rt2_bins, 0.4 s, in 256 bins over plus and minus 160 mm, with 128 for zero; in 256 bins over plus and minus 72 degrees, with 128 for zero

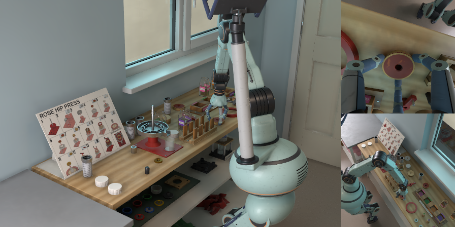R 335 -314 16, 0 0 -100, 27 96 0, 68, tips 0 -41 147, 37 21 147, -37 21 147. Base. Camera -837 1727 1041, 54 -74 -39, -81 -59 1

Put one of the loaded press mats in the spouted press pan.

0 128 129 143 128 128 128 162 128 132 128 123 125 127 133 125 127 128 128 128
